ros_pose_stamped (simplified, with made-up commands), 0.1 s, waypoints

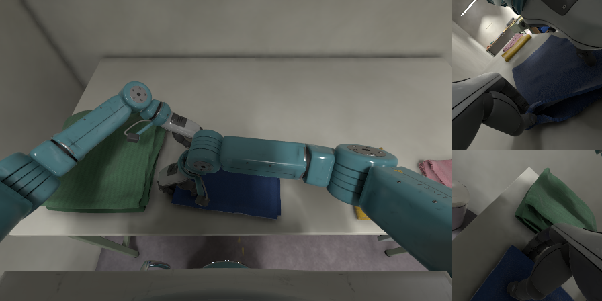R 352 124 818, -2 -10 -100, 16 98 -10, 53, tips 15 13 124, 21 80 125, 4 80 125. L 486 95 835, -1 -14 -99, 10 98 -14, 0, tips 16 -43 122, 16 -58 125, 4 -55 124. Base. Head 0 57. Camera 129 0 1375, 54 0 -84, 0 -100 0
right_pose: {position: {x: 0.3525, y: 0.1244, z: 0.8175}, orientation: {x: -0.082, y: -0.995, z: 0.049, w: 0.005}}
right_gripper: {position: 0.0526}
right_thumb: {thumb_x: 0.0151, thumb_y: 0.0126, thumb_z: 0.1242}
right_index: {index_x: 0.0206, index_y: 0.0803, index_z: 0.1250}
right_middle: {middle_x: 0.0045, middle_y: 0.0802, middle_z: 0.1251}
left_pose: {position: {x: 0.4861, y: 0.0953, z: 0.8349}, orientation: {x: -0.052, y: -0.996, z: 0.071, w: 0.004}}
left_gripper: {position: 0.0000}
left_thumb: {thumb_x: 0.0155, thumb_y: -0.0426, thumb_z: 0.1220}
left_index: {index_x: 0.0162, index_y: -0.0580, index_z: 0.1249}
left_middle: {middle_x: 0.0041, middle_y: -0.0554, middle_z: 0.1241}
base: {forward: 0.0000, left: 0.0000, turn_left: 0.000}
head: {pan: 0.000, tilt: 0.998}

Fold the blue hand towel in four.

right_pose: {position: {x: 0.3517, y: 0.1213, z: 0.8154}, orientation: {x: -0.082, y: -0.995, z: 0.054, w: 0.006}}
right_gripper: {position: 0.0296}
right_thumb: {thumb_x: 0.0161, thumb_y: 0.0313, thumb_z: 0.1212}
right_index: {index_x: 0.0210, index_y: 0.0681, index_z: 0.1239}
right_middle: {middle_x: 0.0038, middle_y: 0.0741, middle_z: 0.1240}
left_pose: {position: {x: 0.4862, y: 0.0953, z: 0.8347}, orientation: {x: -0.051, y: -0.996, z: 0.073, w: 0.004}}
left_gripper: {position: 0.0007}
left_thumb: {thumb_x: 0.0189, thumb_y: -0.0666, thumb_z: 0.1100}
left_index: {index_x: 0.0200, index_y: -0.0369, index_z: 0.1158}
left_middle: {middle_x: 0.0047, middle_y: -0.0468, middle_z: 0.1200}
base: {forward: -0.0007, left: -0.0002, turn_left: 0.000}
head: {pan: 0.000, tilt: 0.990}
